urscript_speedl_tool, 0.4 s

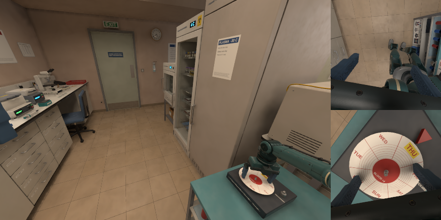R 479 573 401, 0 100 0, 97 0 -23, 110. L -293 98 134, 0 100 0, 100 0 1, 110. Base. Camera 651, 0 41 91, 100 0 0

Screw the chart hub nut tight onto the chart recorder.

speedl(in_tool([-0.032, 0.014, -0.142, 0.00, -0.01, -0.51]), a=5) # right
rq_move(12) # right
speedl(in_tool([0.000, 0.000, 0.000, 0.00, 0.00, 0.00]), a=5) # left
rq_move(0) # left
set_base([0.000, 0.000, 0.000])
